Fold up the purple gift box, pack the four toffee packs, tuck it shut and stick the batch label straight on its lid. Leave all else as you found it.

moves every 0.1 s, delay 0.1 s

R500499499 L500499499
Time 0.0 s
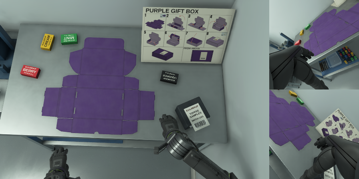C570 R534784307500600500481500598081t513490603i518589604m503590605r489590602l476588586e596755236 L433792275500600500519500402081t513510603i518411604m503410605r489410602l476412586e374718223

B503504494
B509514480
B517526462
B525536448
B528541442
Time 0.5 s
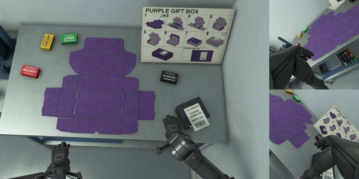C570 R537784306500600500491500600081t513490603i518589604m503590605r489590602l476588586e590756231 L434791284500600500509500400081t513510603i518411604m503410605r489410602l476412586e368718239

B527540443
B523533452
L504498496 B516522468
B507510485
B504510486
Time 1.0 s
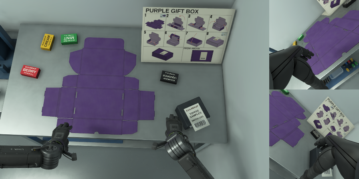C570 R539784307500600499506501600081t513490603i518589604m503590605r489590602l476588586e583755222 L434792300500600500495500400081t513510603i518411604m503410605r489410602l476412586e364718265

B507522472
B513537454
B517546444
B518548442
B516543447
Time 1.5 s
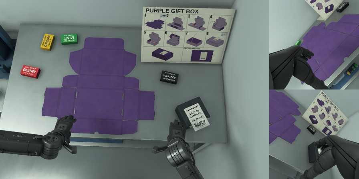C570 R539783301500600500521500598081t513490603i518589604m503590605r489590602l476588586e568756213 L434792312500600500479500402081t513510603i518411604m503410605r489410602l476412586e359718288

B512531460
B506516479
hold
hold
hold
